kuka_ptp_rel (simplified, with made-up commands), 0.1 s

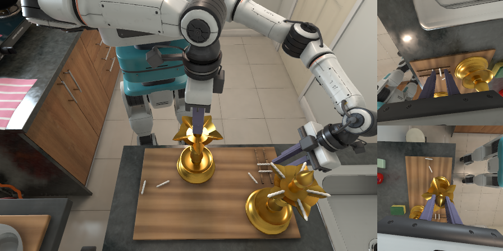R joints 118 -7 -105 57 -57 91 170, 480 72 260, 0 0 -100, -95 32 0, 30. L joints 79 43 -82 48 -70 89 81, 562 324 62, -9 -43 -90, 98 -21 0, 27. Torso joints 379. Base. Camera 781 -16 675, -58 12 -81, 21 98 -1

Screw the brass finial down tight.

R: GRIP(42.0)
